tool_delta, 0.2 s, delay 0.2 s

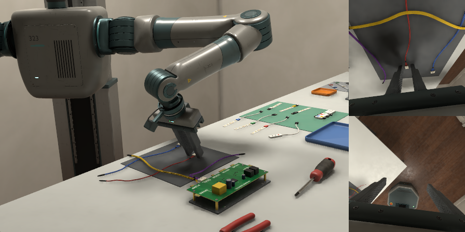R -466 181 896, 0 100 0, -99 0 16, 128. L 37 457 1153, 30 86 41, -80 0 60, 24. Camera 473, -1 29 96, 100 4 0

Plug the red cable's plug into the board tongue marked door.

R500500500500500500500 L500501500500500500476
